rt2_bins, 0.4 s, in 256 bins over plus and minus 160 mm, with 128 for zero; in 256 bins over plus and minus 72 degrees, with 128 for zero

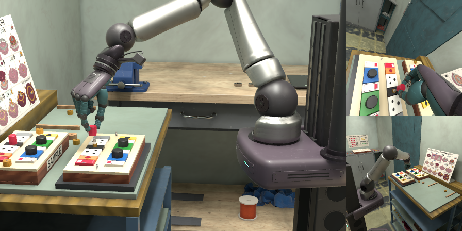R 549 45 119, 0 0 -100, 77 64 0, 5, tips 15 34 124, 15 63 125, 7 45 63, -10 41 56, -22 41 51. Base. Camera 510 1387 547, -12 -95 -29, -99 12 0

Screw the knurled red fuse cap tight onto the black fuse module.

0 127 128 126 128 128 127 255 128 128 128 128 128 128 128 128 128 128 129 127 128 128 128 128 128 128
